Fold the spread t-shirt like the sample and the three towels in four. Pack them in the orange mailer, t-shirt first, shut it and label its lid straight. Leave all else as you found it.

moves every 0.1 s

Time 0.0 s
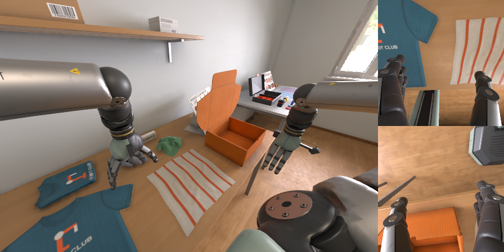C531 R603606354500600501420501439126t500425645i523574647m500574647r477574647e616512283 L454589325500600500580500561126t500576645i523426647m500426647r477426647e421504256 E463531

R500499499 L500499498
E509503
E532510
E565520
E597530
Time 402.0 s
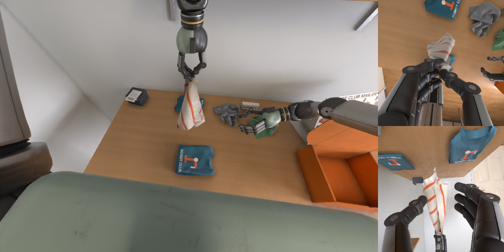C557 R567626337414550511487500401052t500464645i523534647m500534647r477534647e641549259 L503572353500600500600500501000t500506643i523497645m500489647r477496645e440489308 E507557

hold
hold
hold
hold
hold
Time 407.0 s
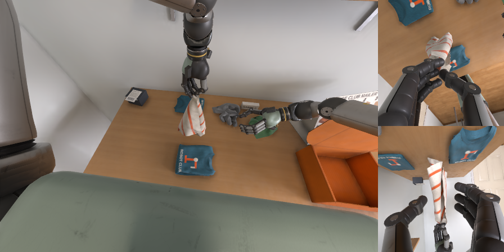C557 R567626337414550511487500401052t500464645i523534647m500534647r477534647e641550259 L506589347500600500579500439000t500505643i523497645m500489647r477496645e441493311 E507557

hold
hold
hold
hold
hold
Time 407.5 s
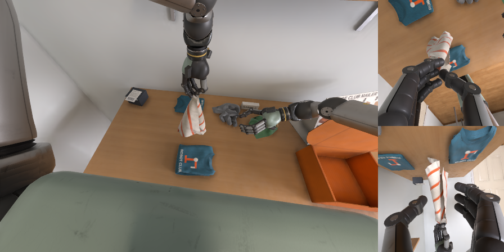C557 R567626337414550511487500401052t500464645i523534647m500534647r477534647e641549259 L506589347500600500579500439000t500505643i523497645m500489647r477496645e441493311 E507557

hold
hold
hold
hold
hold
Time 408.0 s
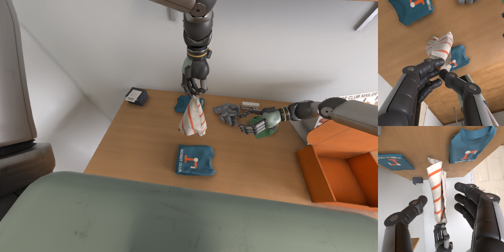C557 R567626337414550511487500401052t500464645i523534647m500534647r477534647e641549259 L506589347500600500579500439000t500505643i523497645m500489647r477496645e441493311 E507557

hold
hold
hold
hold
hold
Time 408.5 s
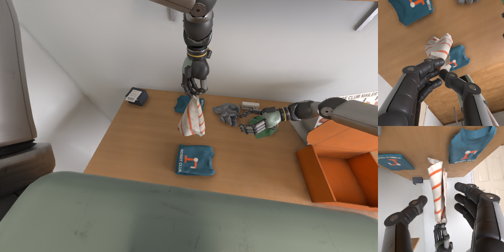C557 R567626337414550511487500401052t500464645i523534647m500534647r477534647e641549259 L506589347500600500579500439000t500505643i523497645m500489647r477496645e441493311 E507557

hold
hold
hold
hold
hold
